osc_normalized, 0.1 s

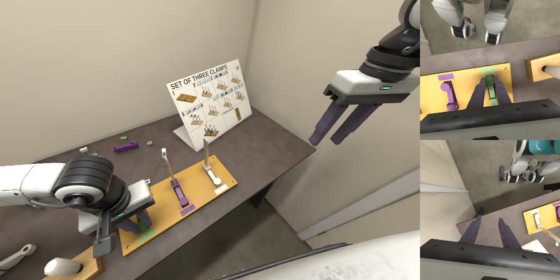R 339 -370 1068, 0 0 -100, 15 99 0, 50. L 304 146 871, 0 1 -100, -33 94 1, 26. Base. Camera 149 -18 1337, 68 -15 -72, -22 -97 0

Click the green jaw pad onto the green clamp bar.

[0.000, 0.000, 0.000, 0.000, 0.000, 0.000, 0.22, 0.000, 0.000, 0.008, 0.000, 0.000, 0.000, 1.00, 0.000, 0.000, 0.000]
